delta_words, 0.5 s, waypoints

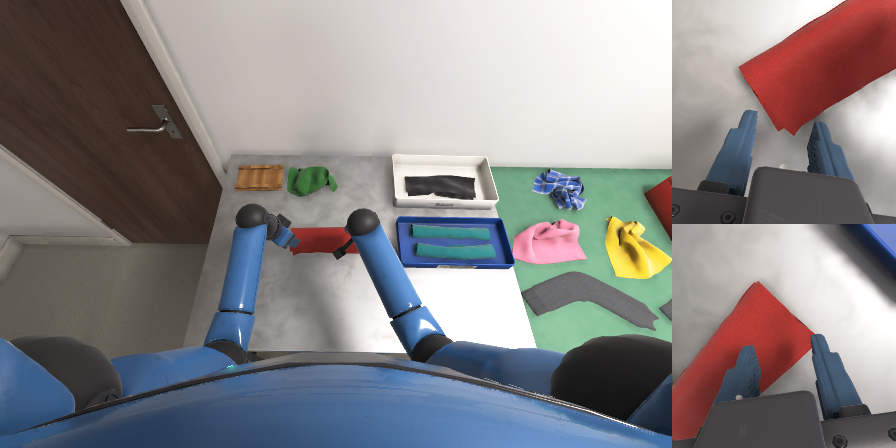R 84 816 420, 9 94 33, 80 12 -59, 45. L -144 818 420, 23 94 26, 76 -1 -65, 45. Base. Head 0 60. Camera 896, 0 87 50, 100 0 0

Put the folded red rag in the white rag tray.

R left 7 down 14 away 27 tipnear 16 ccw 27 tipright 2 L right 16 down 14 away 24 tipnear 15 ccw 30 tipleft 5 B500500500
